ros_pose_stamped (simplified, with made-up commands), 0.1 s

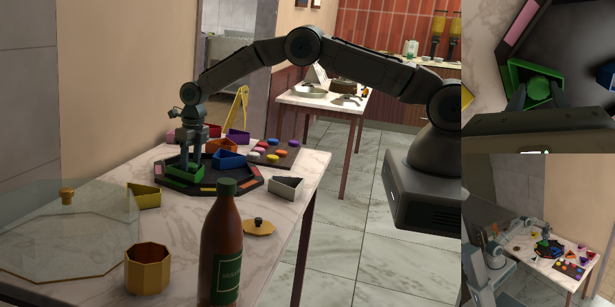R 728 -104 58, 0 0 -100, -39 -92 0, 46. Base. Camera 362 1189 541, 18 -93 -31, -97 -21 8
pose: {position: {x: 0.7278, y: -0.1038, z: 0.0577}, orientation: {x: -0.980, y: 0.198, z: 0.001, w: 0.001}}
gripper: {position: 0.0456}
base: {forward: 0.0000, left: 0.0000, turn_left: 0.000}

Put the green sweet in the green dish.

pose: {position: {x: 0.7280, y: -0.1036, z: 0.0414}, orientation: {x: -0.980, y: 0.198, z: 0.001, w: 0.001}}
gripper: {position: 0.0445}
